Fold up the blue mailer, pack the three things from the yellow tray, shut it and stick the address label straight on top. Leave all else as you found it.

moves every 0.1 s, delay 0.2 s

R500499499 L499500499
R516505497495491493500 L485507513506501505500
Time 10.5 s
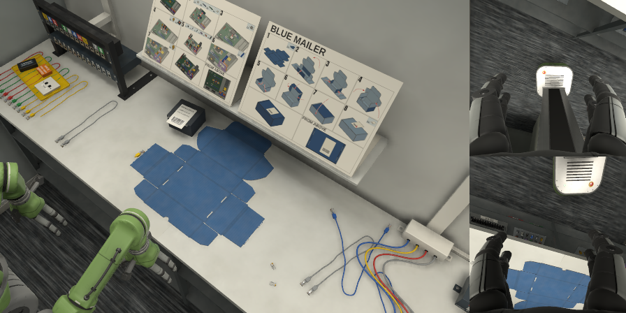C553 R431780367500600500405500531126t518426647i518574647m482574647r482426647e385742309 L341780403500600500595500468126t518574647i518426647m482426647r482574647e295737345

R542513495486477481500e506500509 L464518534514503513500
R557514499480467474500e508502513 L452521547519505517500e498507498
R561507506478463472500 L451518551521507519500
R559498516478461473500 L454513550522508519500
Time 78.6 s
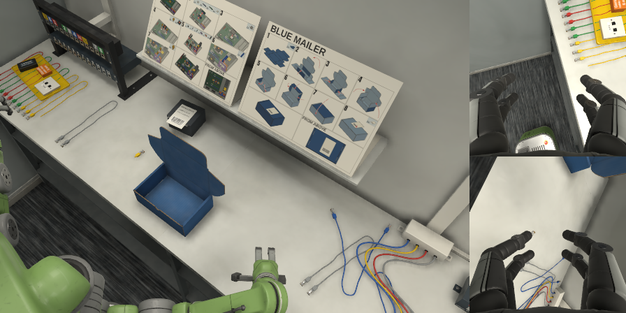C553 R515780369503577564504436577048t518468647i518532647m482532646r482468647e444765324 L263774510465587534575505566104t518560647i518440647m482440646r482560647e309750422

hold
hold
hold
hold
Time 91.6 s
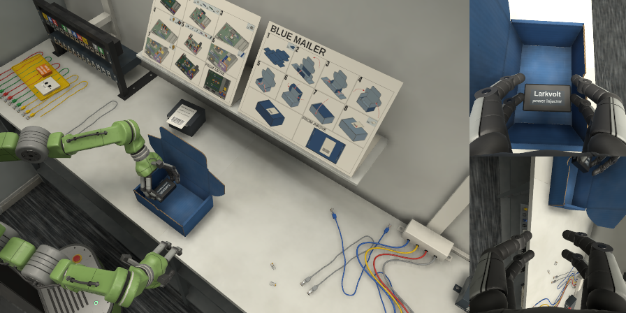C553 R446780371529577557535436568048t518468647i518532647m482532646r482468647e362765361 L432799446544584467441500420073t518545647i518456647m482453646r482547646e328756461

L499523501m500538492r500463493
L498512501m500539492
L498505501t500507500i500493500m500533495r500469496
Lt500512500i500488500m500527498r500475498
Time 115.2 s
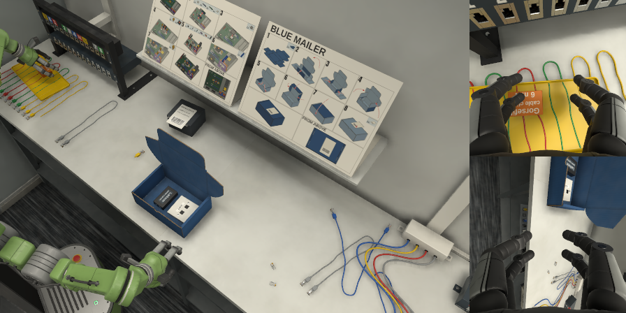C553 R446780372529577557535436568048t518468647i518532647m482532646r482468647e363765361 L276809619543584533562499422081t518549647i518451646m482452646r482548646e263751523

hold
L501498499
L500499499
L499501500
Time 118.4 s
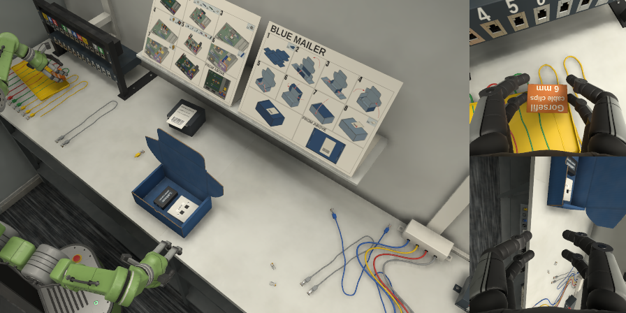C553 R446780372529577557535436569048t518468647i518532647m482532646r482468647e363765361 L298806604547584527548501413058t518537646i518463647m482459647r482540647e272756510

L549489460499514500500m500515498r500485498
L550489459500515499500
L551489457500516499500m500516498r500484498
L552487456499517499500m500517497r500484497
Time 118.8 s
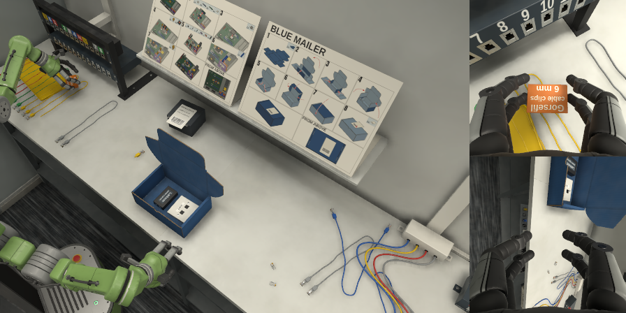C553 R446780372529577557535436569048t518468647i518532647m482532646r482468647e363765361 L318802587551584517531501405058t518537646i518463647m482460647r482540647e279757500

L552486454499519499500r500483497
L551488452499519500500m500518497
L551489451499518500500m500518497r500482497
L549492451499517499500m500519497r500481497
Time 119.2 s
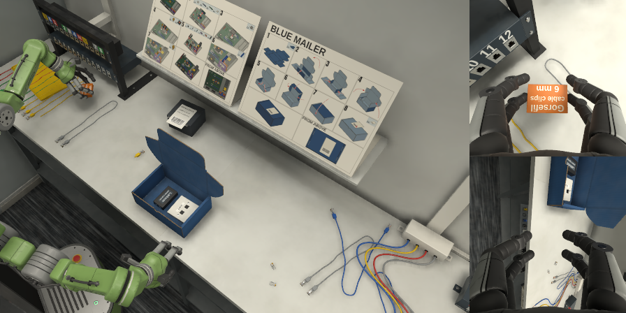C553 R446780372529577557535436568048t518468647i518532647m482532646r482468647e363765361 L341797568554584504507501400058t518537646i518463647m482460647r482540647e285756492

L545494451499515499500
L539497448499514499500m500520497r500480497
L533498445499513499500r500480496
L525499441499511500500m500521497r500479496
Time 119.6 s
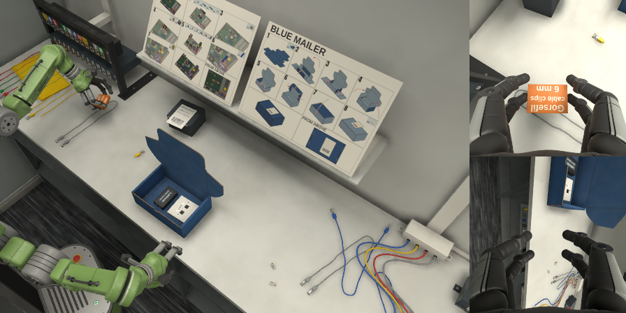C553 R446780372529577557535436568048t518468647i518532647m482532646r482468647e363765361 L361793547553584491482501402058t518537646i518463647m482460647r482540647e291754486

L520500436499511500500
L516500432499511499500m500522496r500478496
L514500430499511499500m500523496
L513500430499510500500
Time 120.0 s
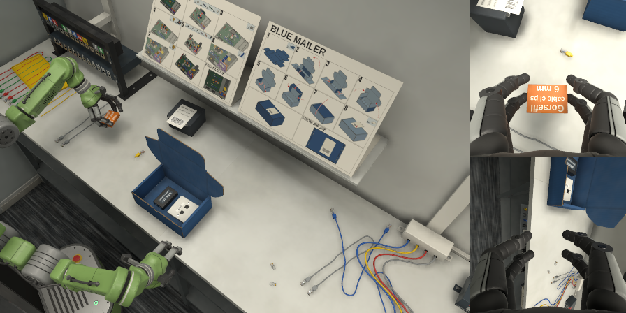C553 R446780372529577557535436568048t518468647i518532647m482532646r482468647e363765361 L373793521550584482466500406058t518537646i518463647m482460647r482540647e292759476

L514500432499509500500m500524496r500477496
L517500435499508500500
L522500439499507499500m500525495r500476495
L530499447499506499500
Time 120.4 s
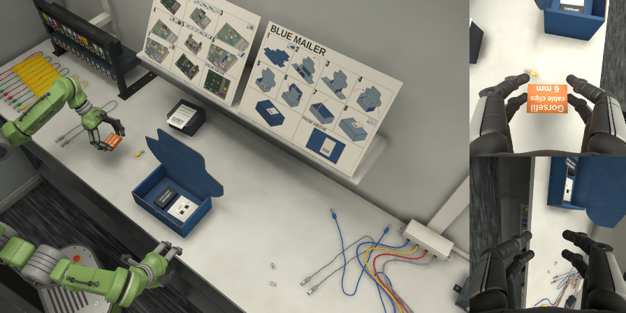C553 R446780371529577557535436568048t518468647i518532647m482532646r482468647e363765361 L379793491548584475453501412058t518537646i518463647m482460647r482540647e288763466

L538499453499504500500m500526495r500475495
L550500456499503500500
L562500456m500527495r500474495
L572499453
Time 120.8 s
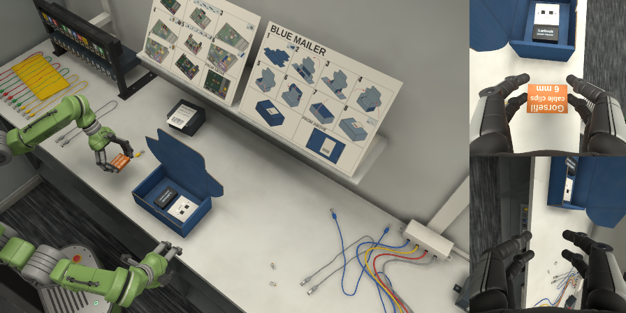C553 R446780371529577557535436568048t518468647i518532647m482532646r482468647e363765361 L392793468545585471446500416058t518537646i518463647m482460647r482540647e294763463

L577499451500501498500r500473494
L575498453500501498500m500528494
L568498458r500472494
L551498469500500498500m500529494
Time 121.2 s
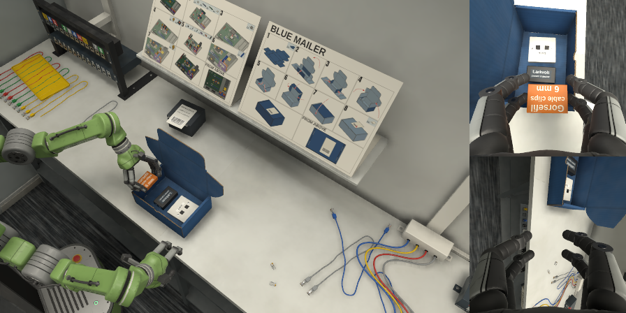C553 R446780372529577557535436568048t518468647i518532647m482532646r482468647e363765361 L422794448544585470444499417058t518537646i518463647m482460647r482540647e319758461

L533500481r500471494
L517508493
L506516500m500530493r500470493
L501525503
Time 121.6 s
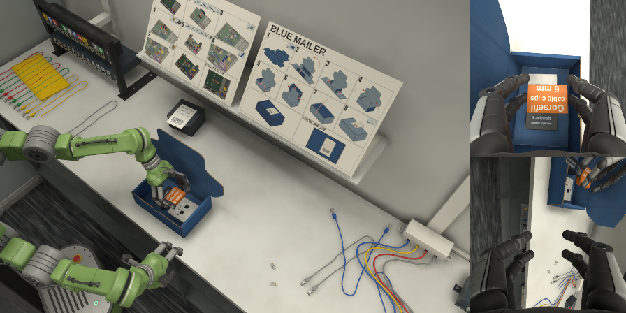C553 R446781371529577557535436568048t518468647i518532647m482532646r482468647e362765361 L445795433544585469443500418058t518537646i518463647m482461647r482540647e340747455

L500531503m500531493
L500531502r500469493
L499526501
L498517500m500532493r500468493
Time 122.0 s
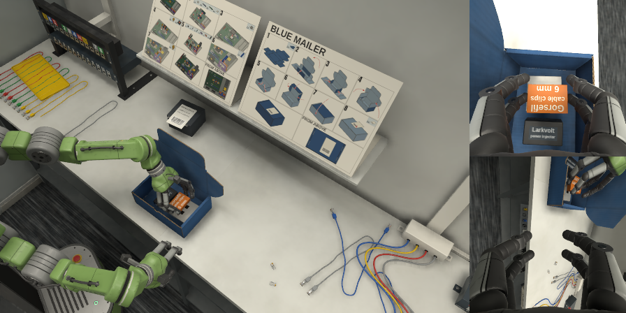C553 R446780372529577557535436568048t518468647i518532647m482532646r482468647e362765361 L447805434544584469443500418058t518537646i518463647m482461647r482540647e342750455

L498508500t500504501i500496500m500529494r500471494
L498502500t500509500i500491500m500523496r500477496
Lt500511500i500489500m500520497r500480497
Lm500518497r500482497
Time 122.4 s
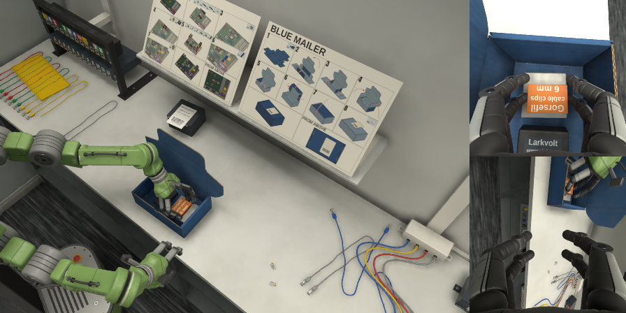C553 R446780371529577557535436568048t518468647i518532647m482532646r482468647e362765361 L447813434545584469444500417058t518537646i518463647m482461647r482540647e342753455

Lm500517498r500483498
Lt500501500m500515498r500484498
Lm500513498r500486498
Lm500512498r500487498
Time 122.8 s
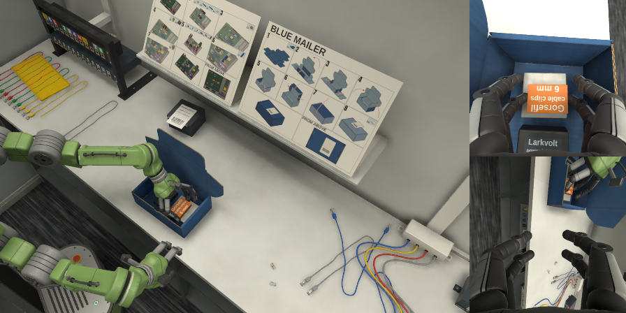C553 R446780371529577557535436568048t518468647i518532647m482532646r482468647e362765361 L447813434545584470444501417080t518548647i518452647m482460646r482540646e342753455

Lm500510499r500489499
Lm500509499r500490499
Lm500508500r500491500
Lm500506500r500493500
Lm500505500r500494500
Lm500503500r500495500
Lm500502500r500497500
Lm500501500r500498500
Lm500499500r500499500
Lm500498500r500501500
Lm500497501r500501500
Lm500496501r500502500
Lm500495501r500503500
Lm500495500r500504500
Lm500494500r500504500
Lm500494500r500503500
Lm500494500r500502500
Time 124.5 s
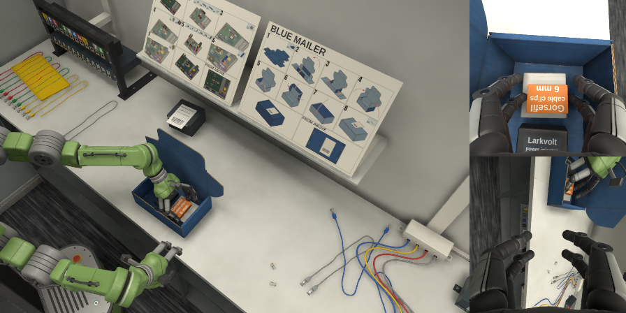C553 R446780371529577557535436568048t518468647i518532647m482532646r482468647e362765361 L447813434545584470444501417080t518548647i518452647m482456647r482545647e342753455

Lm500494500
Lm500494500
hold
Lm500499500
Lm500501500
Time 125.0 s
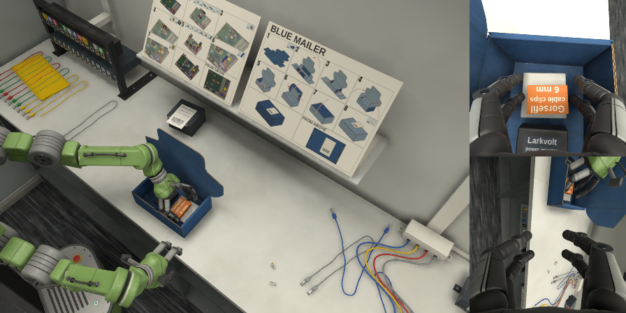C553 R446780371529577557535436568048t518468647i518532647m482532646r482468647e362765361 L447813434545584470444501417080t518548647i518452647m482452646r482547647e342753455

Lm500502500
L497499501m500502500
L497498501m500502500
Lm500502500
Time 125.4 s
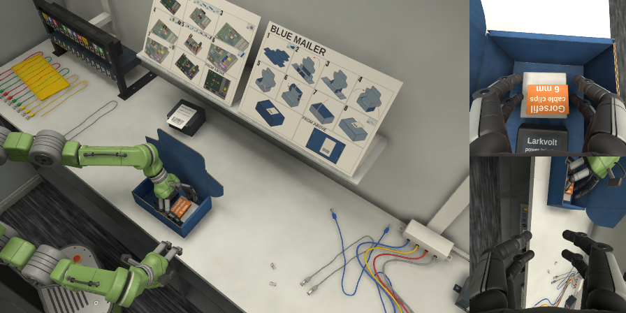C553 R446780371529577557535436568048t518468647i518532647m482532646r482468647e362765361 L447814434545584470444500417080t518548647i518452647m482450646r482547647e342753455

hold
hold
L498482500
L498465500t500498500i500502500m500503500r500497500
L498455499t500492500i500508500m500509500r500492500
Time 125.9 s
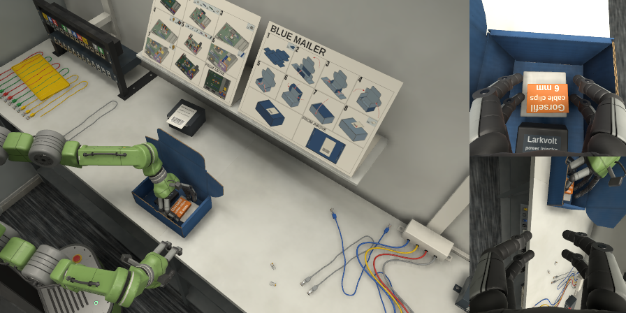C553 R446780371529577557535436568048t518468647i518532647m482532646r482468647e362765361 L447813434545584470444500417080t518548647i518452647m482452646r482547647e342754455

R498498504499498499500t500499500i500502500m500502500r500498500 L495454498501502500500t500489500i500512500m500512500r500488500
R496493523497489494500 L484464501506511497500t500490500i500512500m500512500r500488500
R494488543494479489500 L473479505511520494500t500496500i500505500m500505500r500495500
R493486553492474487500 L468487507514525492500t500496500i500505500m500504500r500496500
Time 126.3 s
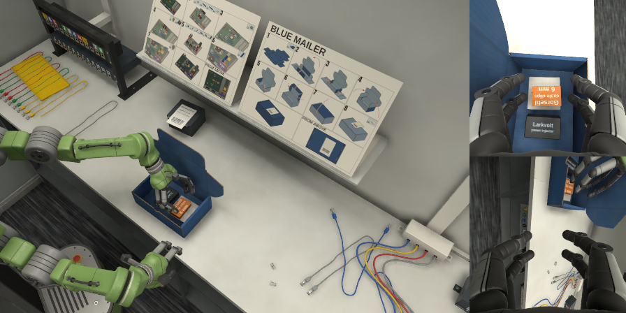C553 R446780372528577557534436569048t518468647i518532647m482532646r482468647e362765361 L446796433545584470443501418067t518542647i518458647m482458646r482541647e341748455

R492485557491471487500 L466487509515527492500t500496499i500506499m500506499r500494499
R492482569489463483500 L459483514519534491500t500487497i500519496m500519496r500481496
R491480579488456479500 L453478521523542489500t500498500i500503500m500503500r500497500
R491480577488456479500e515482533 L454477529525546488500i500497501m500496501r500504501
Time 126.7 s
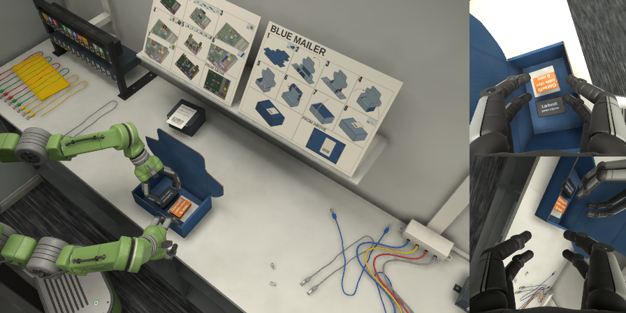C553 R444775393521579557495442582050t518467647i518533647m482533646r482466647e364764368 L434789436544585471420522444053t518535646i518466647m482466646r482534647e330752456

R491482570488458480500e513476532 L459477536526547489500i500491502m500491502e483507511
R492485557489461481500 L465477542527548490500e490504513
R494489544491465483500 L469479547528548490500t500501500
R497491530492469484500 L474478549526545490500
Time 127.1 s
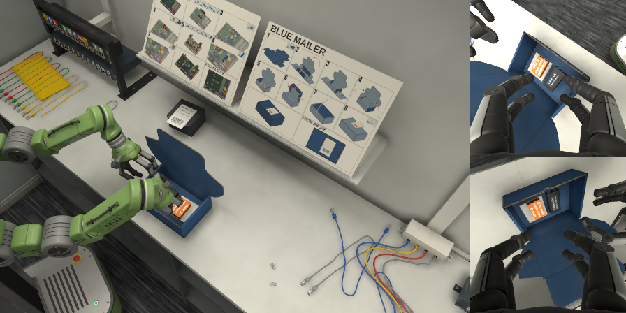C553 R440767425510585551431469565050t518467647i518533647m482533646r482466647e371756382 L415778448542587474413547514047t518532646i518469647m482468646r482531647e318755460

R497495518493471485500 L477480549524542491500
R497497508494474487500 L480481549522539492500
R498498502494478489500 L483481551521536494500
R499499500496487493500 L487482554521535495500
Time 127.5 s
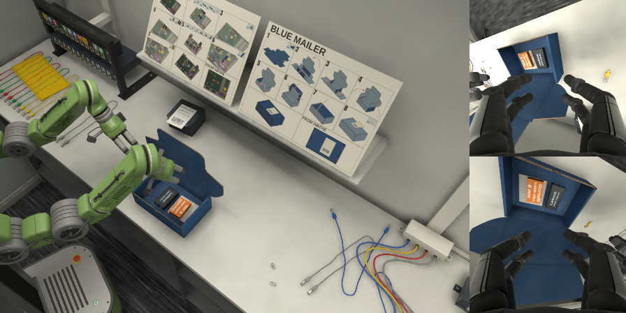C553 R439764440507590543403496526050t518467647i518533647m482533646r482466647e375753391 L404770469541589480452539579050t518533646i518467647m482467646r482533647e315755466

L492483556521534496500
R499499500 L496484557521534496500
L499485554520532497500
L499491533513519498500
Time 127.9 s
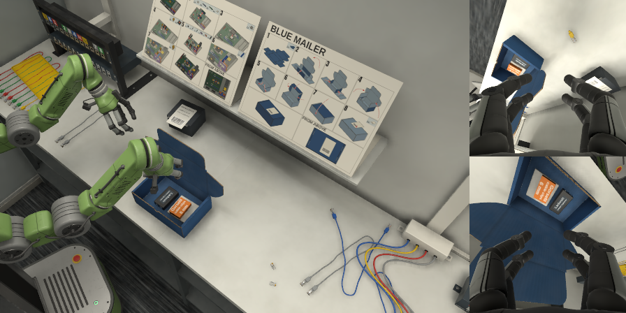C553 R439764440508591540400507505050t518467647i518533647m482533646r482466647e376753393 L399762492540591487504513599050t518533646i518467647m482467646r482533647e317751476

L499496511506506499500
hold
hold
hold
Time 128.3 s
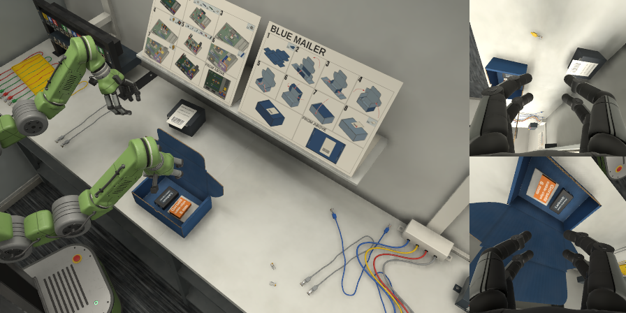C553 R439764441508591540400507505050t518467647i518533647m482533646r482466647e376753393 L399758508540591492534494594050t518533646i518467647m482467646r482533647e321748483

hold
L500501500
L500501499
hold
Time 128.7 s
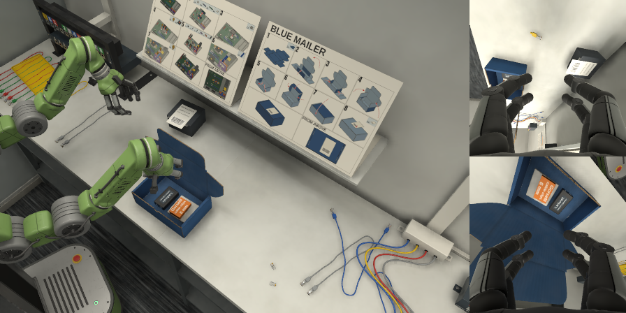C553 R439764440508591540400507505050t518467647i518533647m482533646r482466647e376753393 L399758507540591493534493594050t518533646i518467647m482467646r482533647e321748483

hold
hold
hold
B500498501
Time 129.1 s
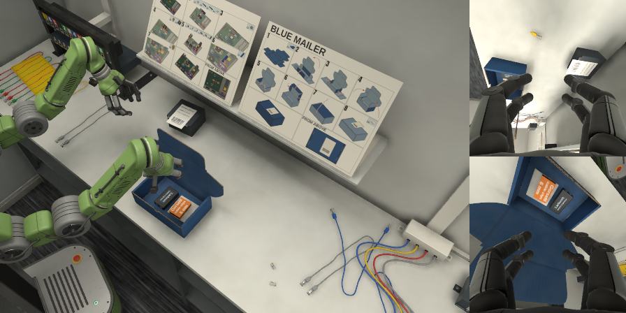C553 R439764440508591540400507505050t518467647i518533647m482533646r482466647e376752393 L400758507540591493534493594050t518533646i518467647m482467646r482533647e321749482

B499492504
B498484509
B496475515
B495466519
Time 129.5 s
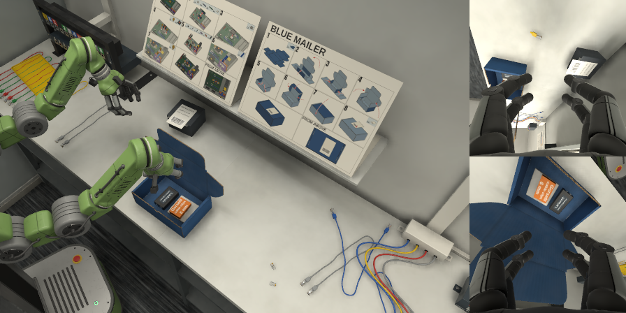C553 R439764441508591540400507505050t518467647i518533647m482533646r482466647e376753392 L399758507540591493533493594050t518533646i518467647m482467646r482533647e321749482

B495459522
L500499497 B494453526
B494448530
B493443532
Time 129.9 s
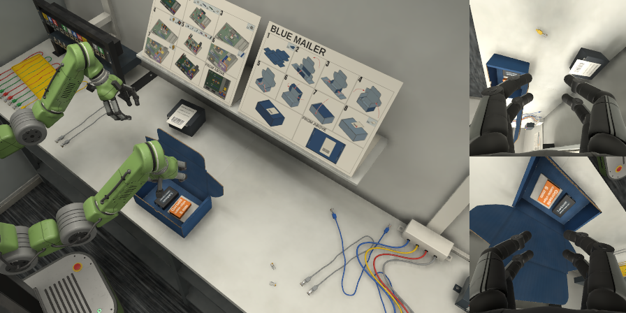C553 R442764437506591540400507500050t518467647i518533647m482533646r482466647e383753384 L399758502540591494529493595050t518533646i518467647m482467646r482533647e323749471

B493440534
B493438535
B493438535
B493438535
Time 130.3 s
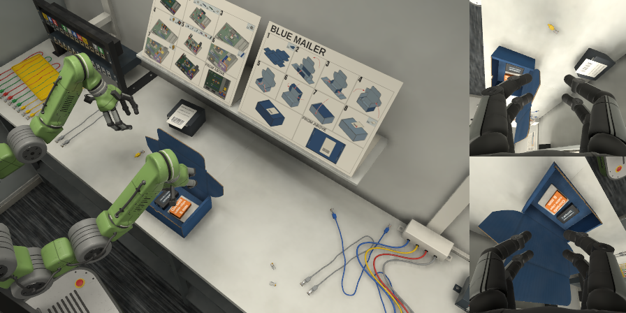C553 R450764429502591540401507490050t518467647i518533647m482533646r482466647e395753372 L401759490541591499519493598050t518533646i518467647m482467646r482533647e328749453

B493440533
B493443532
B494447530
B494452527
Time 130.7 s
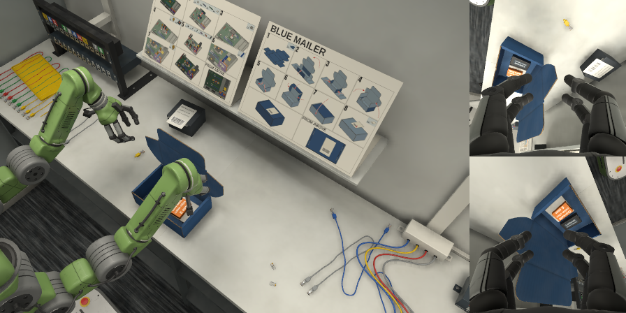C553 R460764422498591541402507479050t518467647i518533647m482533646r482466647e411753360 L404758477540591503508493599050t518533646i518467647m482467646r482533647e335749433

B495459523
B496466519
B497473515
B497481511
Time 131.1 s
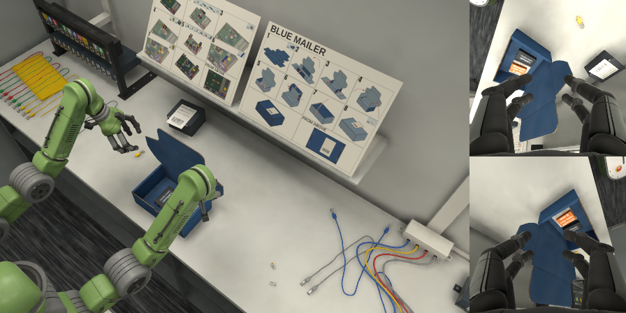C553 R467764417494591540404507471050t518467647i518533647m482533646r482466647e424752351 L408758467540591507500493600050t518533646i518467647m482467646r482533647e342749418

B498491506
hold
hold
hold
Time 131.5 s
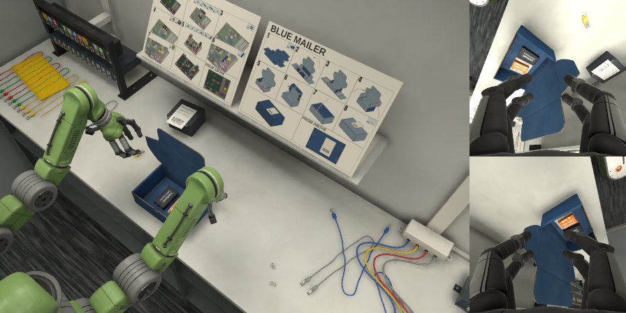C553 R471764416493591540405507468050t518467647i518533647m482533646r482466647e429752348 L410758463540591508497493600050t518533646i518467647m482467646r482533647e345749412

hold
hold
hold
hold
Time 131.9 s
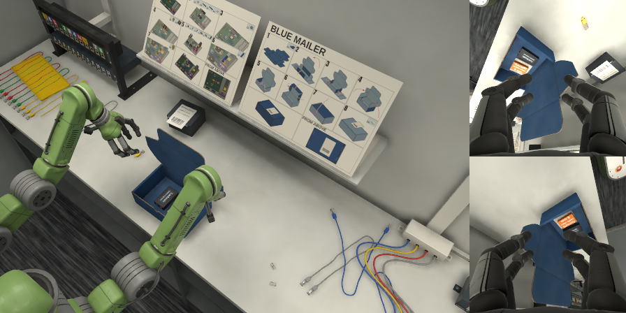C553 R469764417493591540406507468050t518467647i518533647m482533646r482466647e429753348 L408759464540591508497493600050t518533646i518467647m482467646r482533647e345749412

hold
hold
R509498524500501500500e512491517 L513503519500502500500e511492515
R520497546e521483534 L528507537500504500500e511491515
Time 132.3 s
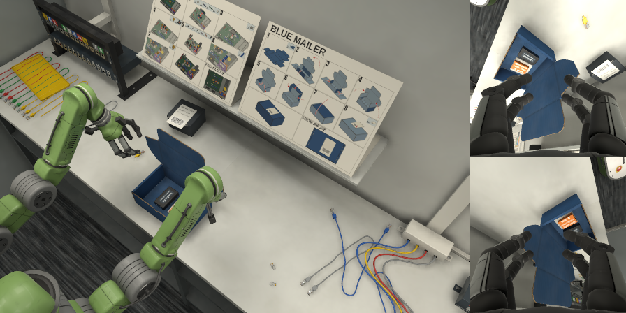C553 R470764416493591540405507468050t518467647i518533647m482533646r482466647e429753348 L409758464540591508497493600050t518533646i518467647m482467646r482533647e345749412

R519498548500502500500 L529511537500503499500
R511500536500503499500 L521514526500501500500
R499506520500504497500 L512516509501499501500
R490512508500505496500 L506518496503497501500
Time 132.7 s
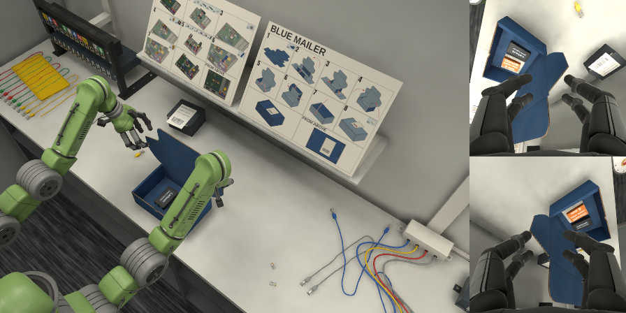C553 R476764430493592539405505469050t518467647i518533647m482533646r482466647e435747358 L418762475540591505501494600050t518533646i518467647m482467646r482533647e351743420

R488517503499506497500 L505518490503495502500
R490518503499508498500 L507515491502492502500
R494512504499512502500 L507510495498487501500
R496505503499516505500 L504504497495483499500
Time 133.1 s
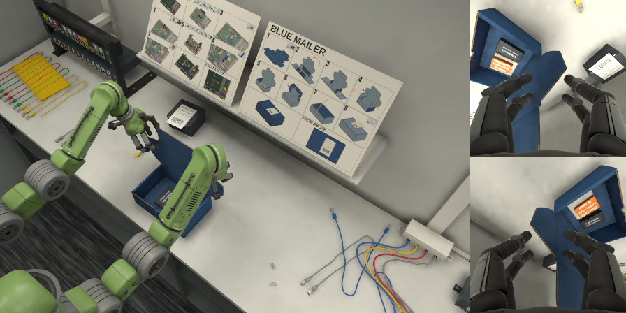C553 R475769437499592538403509476050t518467647i518533647m482533646r482466647e433751362 L422770476537592509497492600050t518533646i518467647m482467646r482533647e354747419

R497499501499518506500 L501499497494482499500
R495498497498518505500 L498498495495483501500
R493498494496518505500 L496498493494483502500
R492498494495520506500 L496498491493480503500
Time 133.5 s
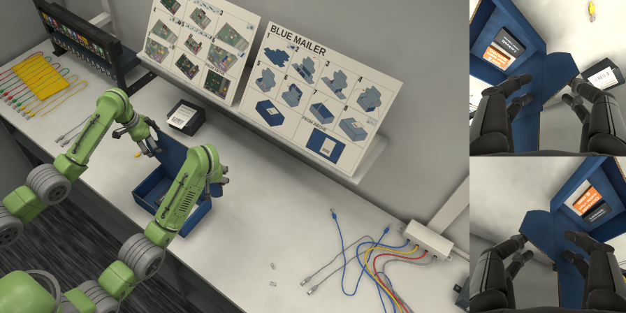C553 R473773438502593537400504494050t518467647i518533647m482533646r482466647e430752362 L425773475535593512478496597050t518533646i518467647m482467646r482533647e355748417

R490497495495525510500 L497498489488474502500e507496502
R488497496496529515500e499491502 L499497487484470499500e504494503
R486496496501522517500 L500497486484478494500
R486496496507512517500t500503499m500499501 L500496486486488489500t501498500
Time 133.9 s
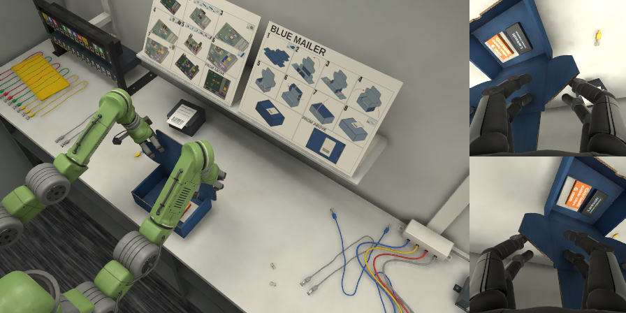C553 R470772436502596529404493529052t518465647i518533647m482534646r482466647e428748363 L423772471528596510446507584052t518535647i518467647m482466647r482533647e356745416

R487495496511506518500 L500495487486494484500t501497500
R490495497514505519500t500503499i500498500m500499500r500502500 L499495490486495480500t501496500
R497496497519509521500t500506499i500493499m500493499r500508499 L497496496484491476500t500495500
R503496495522515523500t500510498i500487497m500488497r500513497e504523469 L494496502482486472500t500495500
